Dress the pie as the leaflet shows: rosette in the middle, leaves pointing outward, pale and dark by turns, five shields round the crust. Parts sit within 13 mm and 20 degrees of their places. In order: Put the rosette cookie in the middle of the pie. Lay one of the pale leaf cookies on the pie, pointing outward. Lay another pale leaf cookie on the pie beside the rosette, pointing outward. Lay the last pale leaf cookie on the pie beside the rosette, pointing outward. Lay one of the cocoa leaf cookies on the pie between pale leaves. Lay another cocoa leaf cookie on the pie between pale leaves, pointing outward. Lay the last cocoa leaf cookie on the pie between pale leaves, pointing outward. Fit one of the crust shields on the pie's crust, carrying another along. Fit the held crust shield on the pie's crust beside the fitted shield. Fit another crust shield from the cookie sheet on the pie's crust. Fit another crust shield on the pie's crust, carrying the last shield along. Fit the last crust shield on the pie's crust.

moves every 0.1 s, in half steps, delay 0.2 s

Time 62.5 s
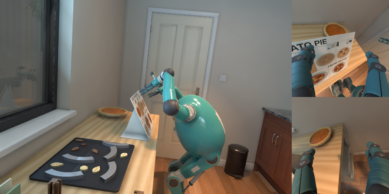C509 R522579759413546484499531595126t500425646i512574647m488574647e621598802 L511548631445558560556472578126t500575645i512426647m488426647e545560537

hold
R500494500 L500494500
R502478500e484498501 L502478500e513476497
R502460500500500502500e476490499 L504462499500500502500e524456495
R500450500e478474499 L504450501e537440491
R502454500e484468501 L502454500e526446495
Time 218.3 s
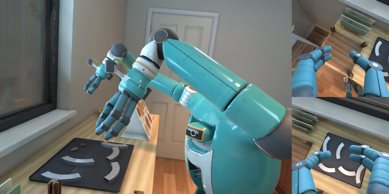C509 R441540475448584484468498595042t500470629i512528631m488529631e497515551 L482537361450584480465502594044t500531646i512470646m488470646e567525339

B509522500
B508520500
B507518500
B506516500
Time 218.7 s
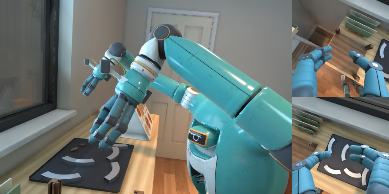C509 R441540464448584484468498595042t500470629i512528631m488529631e497515539 L481537349449584480465502594044t500531646i512470646m488470646e567525328

B505514500
B504511500
B503508500
B502506500
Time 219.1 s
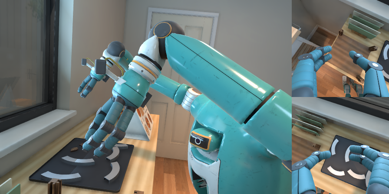C509 R440540456448584484468498595042t500470629i512528631m488529631e497515531 L481537341449584480465502594044t500531646i512470646m488470646e566525320

hold
hold
hold
hold
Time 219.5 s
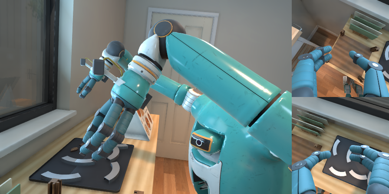C509 R440540453448584484468498595042t500470629i512528631m488529631e497515528 L481537338449584480465502594044t500531646i512470646m488470646e566525317

hold
hold
R487504532504492496500
R474512568508482491500
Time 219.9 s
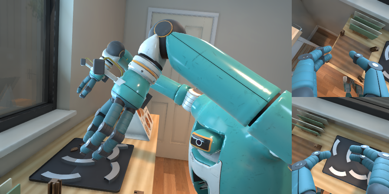C509 R440540453448584484468498595042t500470629i512528631m488529631e497515529 L481537339449584479465502594044t500531646i512470646m488470646e566525317

R466522585509478490500
R466534585512476489500
R469544579512476489500
R470552575511476488500
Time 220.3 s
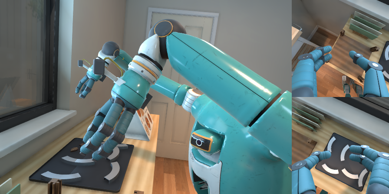C509 R436543465454587483458496591042t500470629i512528631m488529631e500517535 L481537339449584480465502594044t500531646i512470646m488470646e566525317

R471560571512476487500
R472566567512476489500
R476572559512476489500
R479578553512476489500
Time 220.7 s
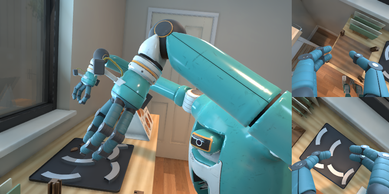C509 R429554482466592483441493581042t500470629i512528631m488529631e502521541 L481537339449584480465502594044t500531646i512470646m488470646e566525317

R480584546512476489500
R482588541512476489500
R485590535512476489500
R487592529514476488500
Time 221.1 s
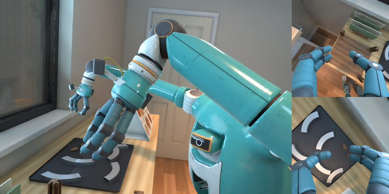C509 R425571495476596486427492568042t500470629i512528631m488529631e501528542 L481537339449584479465502594044t500531646i512470646m488470646e566525317

R489594525514476488500e482530475
R491596519512476489500
R492594512512478489500
R493592507512478489500
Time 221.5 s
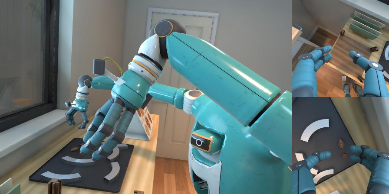C509 R422592502487599492415493552042t500470629i512528631m488529631e497535538 L481537339449584479465502594044t500531646i512470646m488470646e566525317

R496582504510480492500
R499564501507484493500
R500534500504492496500
R500512500
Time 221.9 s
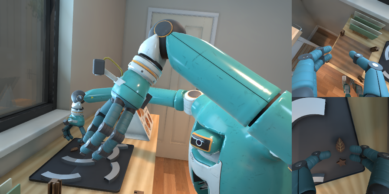C509 R421612504496600499407497537042t500470629i512528631m488529631e493544530 L481537339450584479465502594044t500531646i512470646m488470646e566525317

hold
hold
R500510503
R502520507
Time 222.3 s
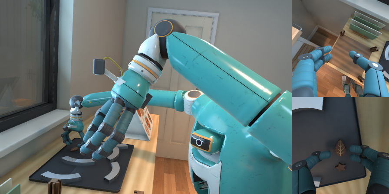C509 R421617504498600501406498533042t500470629i512528631m488529631e492547528 L481537339449584479465502594044t500531646i512470646m488470646e566525317

R500522506
R500520503
R500518500
R500514500
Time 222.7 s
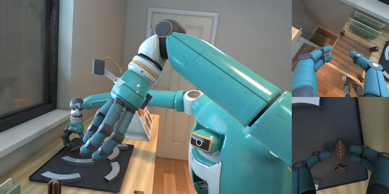C509 R421620505498600501406498533042t500470629i512528631m488529631e492548528 L481537339450584479465502594044t500531646i512470646m488470646e566525317

R500510500
R500506500
R500504500
hold
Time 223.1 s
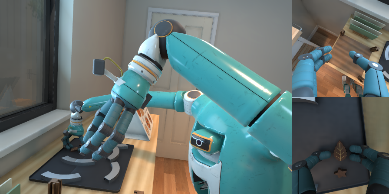C509 R421623505498600501406498533041t500470629i512528631m488529631e492550527 L481537339449584479465502594044t500531646i512470646m488470646e566525317

hold
Rt500505501i500496500m500496500
Rt500513501i500488500m500488500
Ri500488500m500488500
Ri500495500m500495500
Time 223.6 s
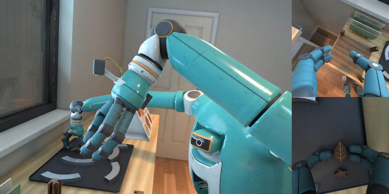C509 R421623505498600500406498533037t500472629i512526631m488527631e492550527 L481537339450584480465502594044t500531646i512470646m488470646e566525317

Rt500496499i500500499m500499499
R500506500t500497498i500498498m500498498
R500504500t500499498i500496498m500497498
R501490499i500498499
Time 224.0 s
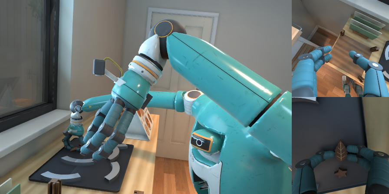C509 R421623505498600500406498533027t500477629i512521631m488522631e492550527 L481537339450584480465502594044t500531646i512470646m488470646e566525317

R501474499501502501500t500504499i500497499m500496499
R501454499499506504500
R501442499496510504500i500497499
R501422499492514506500
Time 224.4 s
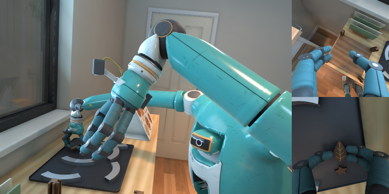C509 R421620505497600501406497534027t500476628i512520630m488520630e492549528 L481537339449584479465502594044t500531646i512470646m488470646e566525317

R504404496489520509500
R507396493488524511500
R508394488488524511500
R508394483488524511500
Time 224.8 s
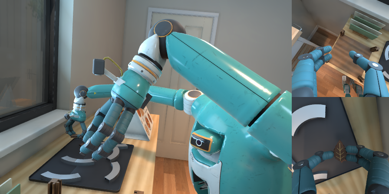C509 R421604504492600496410494544026t500476629i512520630m488520630e495540535 L481537339449584479465502594044t500531646i512470646m488470646e566525317

R509396478488524511500
R511398473488524511500
R514400467488524511500
R518404459488524511500e512462505
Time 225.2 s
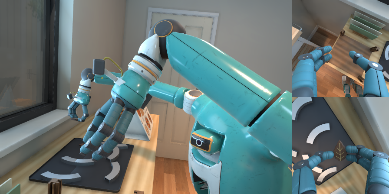C509 R423578500481597489422492563026t500476629i512520630m488520630e500531541 L481537339450584479465502594044t500531646i512470646m488470646e566525317

R520408451489524512500e511460499
R524416441489522512500e504468493
R528422431486524512500
R531442421488524511500
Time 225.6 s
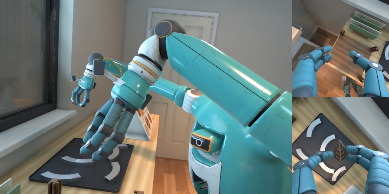C509 R427556490469594485436491576026t500476629i512520630m488520630e502523542 L481537339449584479465502594044t500531646i512470646m488470646e566525317

R532444411488524511500
R535464405488524511500
R536478403488524511500
R535488408488522511500
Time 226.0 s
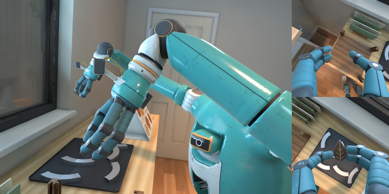C509 R433544474460590483450494586026t500476629i512520630m488520630e501517538 L481537339449584479465502594044t500531646i512470646m488470646e566525317

R531494418489520509500
R520500451495512506500
R506500484497504503500
hold
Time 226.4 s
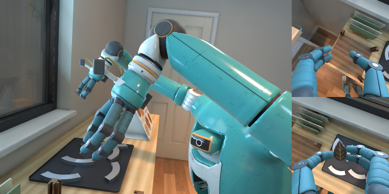C509 R441540452449585484466498594026t500476629i512520630m488520630e497515529 L481537339450584479465502594044t500531646i512470646m488470646e566525317

hold
hold
hold
B500499500
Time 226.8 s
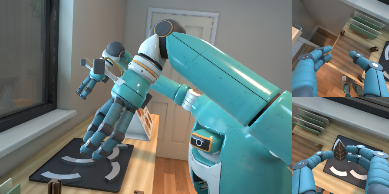C509 R441540452448584483467498594026t500476629i512520630m488520630e496515528 L481537339449584479465502594044t500531646i512470646m488470646e566525317

B499498500
B498496500
B497493500
B497490500
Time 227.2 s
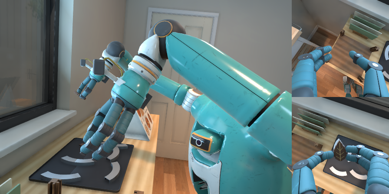C509 R441540452448584483467498594026t500476629i512520630m488520630e496515528 L481537339449584480465502594044t500531646i512470646m488470646e566525318

B496488500
B495486500
B494484500
B493482500
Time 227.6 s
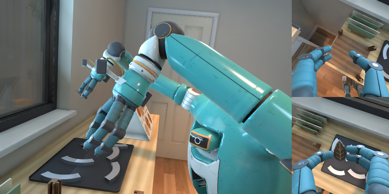C509 R441541457449584483467498594026t500476629i512520630m488520630e496515532 L481537344450584480465502594044t500531646i512470646m488470646e566525322

B492480500
B491478500
B491476500
B491474500
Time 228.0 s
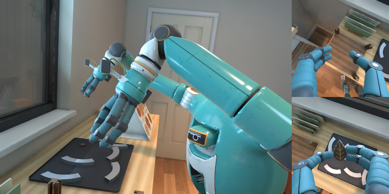C509 R441540466449584483467498594026t500476629i512520630m488520630e497515541 L481537353449584480465502594044t500531646i512470646m488470646e567525330

B490472501
B489470501
B488469500
B488468500
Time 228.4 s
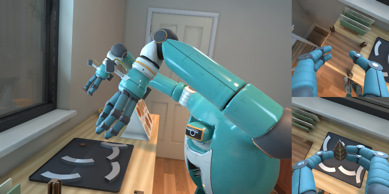C509 R441541478449584483467498594026t500476629i512520630m488520630e497515553 L481537365450584479465502594044t500531646i512470646m488470646e567525342

B487467500
B487465500
B487464500
B486463500
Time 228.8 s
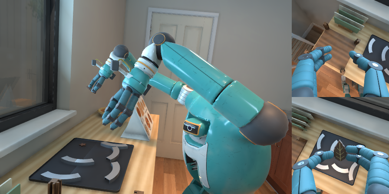C509 R442540494449584483467498594026t500476629i512520630m488520630e497515568 L482537381450584479465502594044t500531646i512470646m488470646e567525358

B486462500
B486462500
B485462501
B485461501
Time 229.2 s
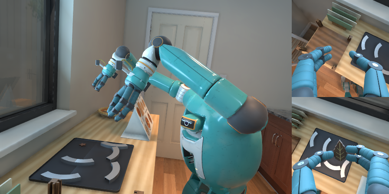C509 R442540512449584483467498594026t500476629i512520630m488520630e497515585 L482537399449584479465502594044t500531646i512470646m488470646e567525375

B485460500
B485460500
B485461500
B486461500
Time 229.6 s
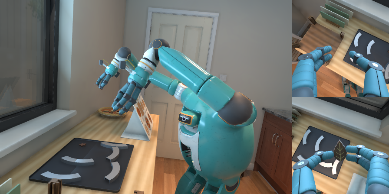C509 R442540530449584483467498594026t500476629i512520630m488520630e497515604 L483537417450584479465502594044t500531646i512470646m488470646e568525394

B486461500
B485461500
B485462500
B486463501
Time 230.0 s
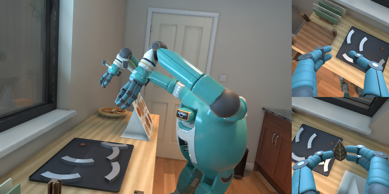C509 R442540549449584483467498594026t500476629i512520630m488520630e497515623 L483537436450584479465502594044t500531646i512470646m488470646e568525412

B487464501
B487465500
B487466500
B488467500
